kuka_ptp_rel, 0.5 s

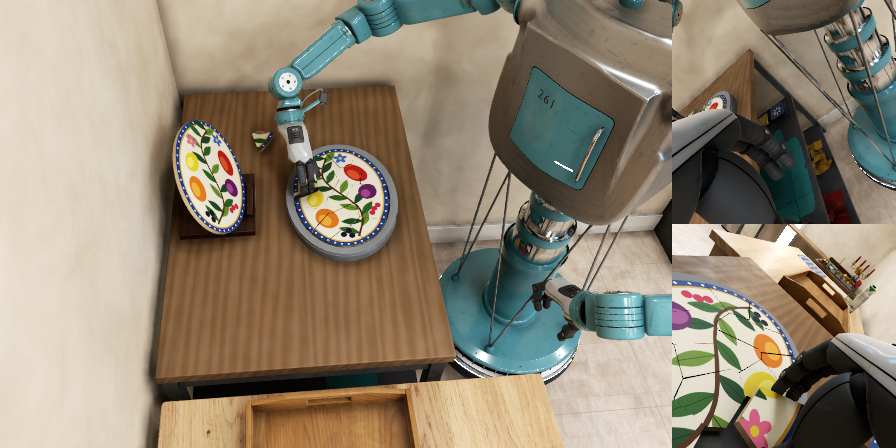R joints 51 55 -59 64 118 -58 -78, 506 -349 57, 1 14 -99, 45 89 13, 52, tips 15 11 124, 24 75 125, 6 82 125. L joints 62 67 -76 108 109 -66 -78, 358 252 118, 0 0 -100, 29 96 0, 52, tips 15 -13 124, 24 -80 126, 6 -80 126. Torso joints 334. Base. Camera 1029 468 1107, -38 -50 -78, -81 59 2

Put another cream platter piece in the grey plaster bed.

R: PTP_REL {A1 -0.16, A2 -0.23, A3 -2.17, A4 -0.87, A5 1.78, A6 2.07, A7 -1.78}
R: GRIP(37.2)
L: PTP_REL {A1 -0.04, A2 -0.04, A3 -0.02, A4 -0.08, A5 0.00, A6 0.02, A7 -0.06}
L: GRIP(52.9)
